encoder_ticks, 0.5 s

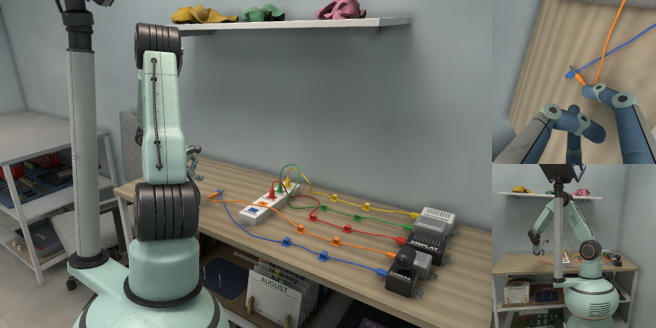R joints -56 25 115 104 -48 125, 382 329 122, 64 -15 -75, -75 9 -66, 31, tips 0 29 103, 19 10 146, -18 10 147. Torso joints 228. Base. Camera -431 -518 622, 73 57 -37, 60 -80 -3
1407,2330,3362,3228,1506,3468,31,0,29,103,19,10,146,-18,10,147,228,0,0,2048

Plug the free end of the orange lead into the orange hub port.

1419,2458,3274,3244,1501,3587,31,0,29,103,19,10,147,-19,11,148,228,0,0,2048
